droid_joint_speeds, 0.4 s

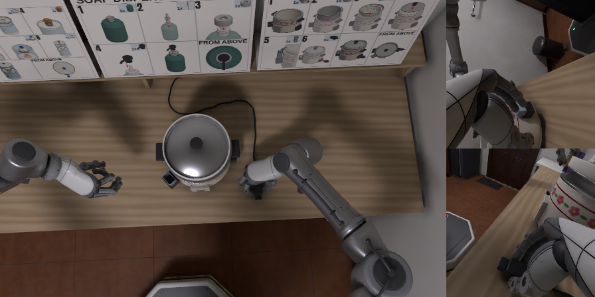R joints 54 59 -64 83 119 -70 -61, 589 -289 827, -26 1 -97, 3 100 0, 27, tips 15 27 134, 26 70 135, 7 71 135, -11 43 71. L joints 96 55 -128 88 5 48 10, 636 124 963, 37 -46 -81, 77 63 -1, 44, tips 14 -21 134, 26 -81 136, 7 -81 135, -11 -44 71. Torso joints 735. Base. Camera 467 -174 2018, 21 -2 -98, -6 -100 0

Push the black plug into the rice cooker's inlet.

[0.03, 0.15, -0.05, 0.14, 0.01, 0.37, 0.47, 0.93, 0.006, 0.074, -0.026, -0.005, -0.041, -0.012, -0.003, -0.036, -0.015, 0.000, 0.000, -0.012, 0.01, 0.00, 0.00, 0.00, 0.00, 0.00, 0.00, 0.58, 0.000, 0.000, 0.000, 0.000, 0.000, 0.000, 0.000, 0.000, 0.000, 0.000, 0.000, 0.000, -0.004, 0.000, 0.000, 0.000]
